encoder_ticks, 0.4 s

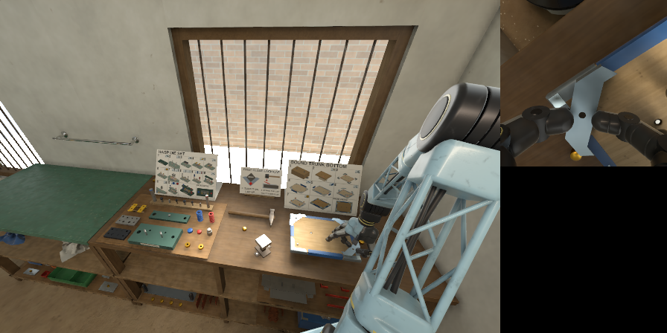R joints 54 29 11 124 -11 29 -66, 431 -371 92, -1 0 -100, 85 52 -1, 18, tips 0 -23 158, 30 100 174, 0 18 159, -30 100 174. Torso joints 480. Base. Head -12 33. Camera 27 184 871, 82 -18 -55, -21 -98 0
2663,2376,2170,3459,1920,2373,1296,18,0,-23,158,30,100,174,0,18,159,-30,100,174,480,0,0,2048,1910,2429

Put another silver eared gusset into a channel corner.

2660,2390,2164,3462,1914,2358,1299,3,0,-21,156,30,100,174,0,14,157,-30,100,174,480,0,0,2048,1910,2429
